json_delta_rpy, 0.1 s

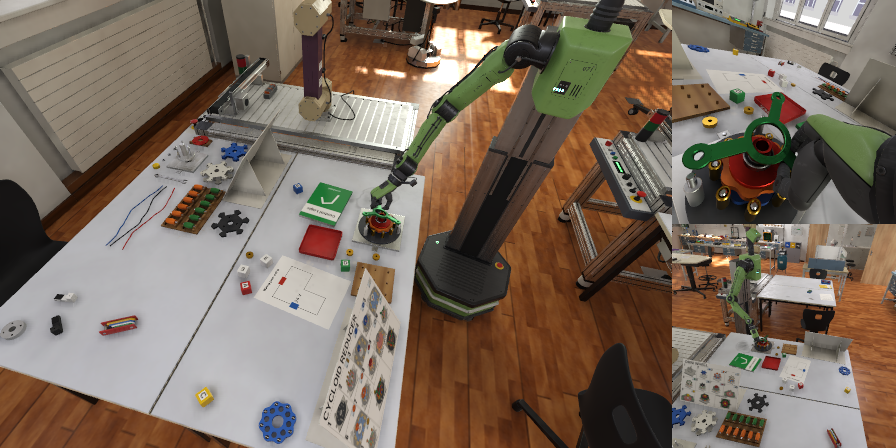R 379 -456 790, 22 12 -97, 64 -77 5, 0, tips 19 37 105, 20 49 108, 7 46 63, -10 43 55. Base. Camera 1353 -202 1789, -61 -28 -74, -46 89 3

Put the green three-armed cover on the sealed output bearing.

{"arm": {"position": {"x": -0.6, "y": 0.4, "z": -0.3}, "rotation": {"roll": -0.8, "pitch": 0.2, "yaw": 1.6}}}
